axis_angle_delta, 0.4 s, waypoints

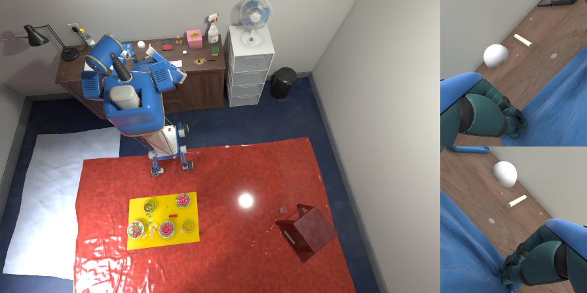R 631 -83 368, 0 0 -100, 100 2 0, 0, tips 14 43 125, 22 49 125, 2 50 126. L 646 106 367, 0 0 -100, -99 16 0, 0, tips 13 -48 124, 22 -50 126, 3 -46 125. Base. Camera -882 -444 1821, 34 -6 -94, -17 -99 0

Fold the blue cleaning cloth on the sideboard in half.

right position: 0.2 0.0 0.5; rotation: 0.39 0.92 -0.09 0.1; gripper: 0.1; thumb: 0.7 4.1 -2.2; index: -0.5 -2.6 -1.4; middle: 0.3 -1.5 -0.9
left position: 0.0 -0.1 0.4; thumb: 0.5 -1.9 -1.0; index: -0.2 1.3 -0.7; middle: 0.1 0.0 -0.3
base: 0.0 0.0 0.0
